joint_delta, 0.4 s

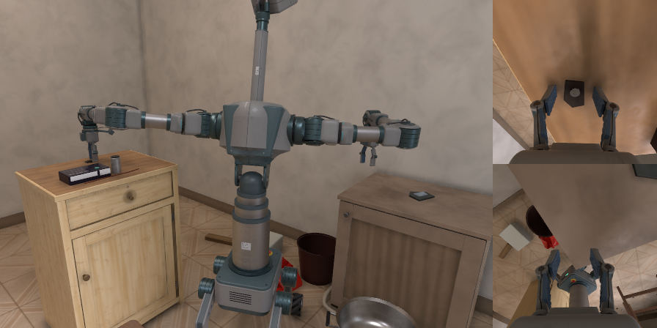R joints 85 87 -67 110 -89 95 -107, 423 -477 787, -1 0 -100, -76 -65 1, 53. L joints 91 126 -85 72 99 -87 -93, 64 803 797, -1 1 -100, -64 -77 0, 63. Torso joints 164. Base. Camera -1252 -307 1234, 93 25 -28, 26 -97 1

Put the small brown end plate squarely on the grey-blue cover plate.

R500500500500500500500500 L505498489499500508499500 B500500500
